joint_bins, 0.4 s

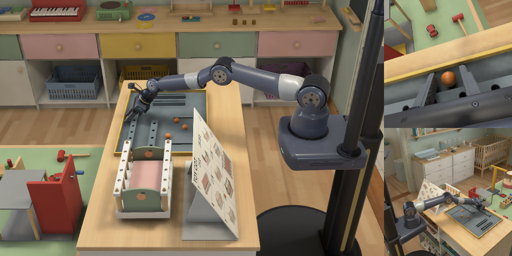R joints 23 90 16 23 37 -35, 829 -264 23, 64 -1 -77, -3 -100 -1, 42. Torso joints 589. Base. Camera 532 1481 1196, 0 -81 -58, -100 1 -2

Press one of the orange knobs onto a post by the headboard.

128 128 128 128 128 129 5 128 128 128 128
